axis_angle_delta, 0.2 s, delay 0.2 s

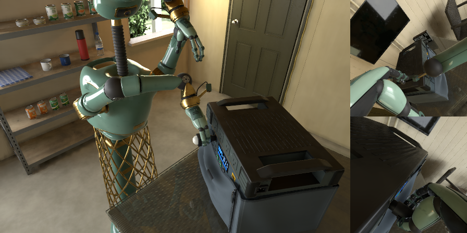R 477 22 177, 14 22 -97, 83 -56 0, 24, tips 11 21 104, 17 57 105, 3 58 105. L 310 102 399, 0 0 -100, -100 0 0, 81, tips 13 10 103, 18 -89 104, 3 -89 105. Camera 865 -484 699, -60 57 -57, 69 72 0

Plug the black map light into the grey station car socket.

right position: 0.5 1.0 -0.1; rotation: 0.69 -0.28 0.66 0.2; gripper: 0.9; thumb: 0.6 3.3 -1.4; index: 0.0 -2.2 -0.9; middle: 0.1 -1.2 -0.5
left position: 0.0 -0.2 0.0
